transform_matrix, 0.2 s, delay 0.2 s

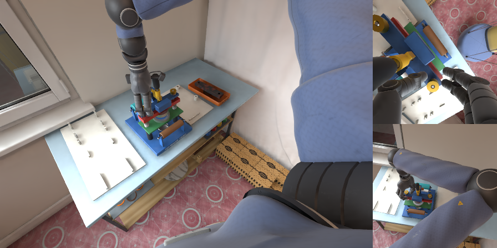R 643 -114 243, 0 1 -100, -92 40 0, 33, tips 0 -29 176, 15 27 178, -15 27 178. Base. Camera 126 -40 716, 59 -28 -76, -44 -90 0
matrix: -0.403 -0.915 0.002 0.643 -0.915 0.403 0.011 -0.114 -0.011 0.002 -1.000 0.243; gripper: 0.033; thumb: 0.000 -0.029 0.176; index: 0.015 0.027 0.178; middle: -0.015 0.027 0.178
base: 0.000 0.000 0.000

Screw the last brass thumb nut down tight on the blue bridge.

matrix: -0.271 -0.963 -0.005 0.656 -0.963 0.271 0.006 -0.100 -0.004 0.006 -1.000 0.242; middle: -0.015 0.026 0.177
base: 0.000 0.000 -0.001
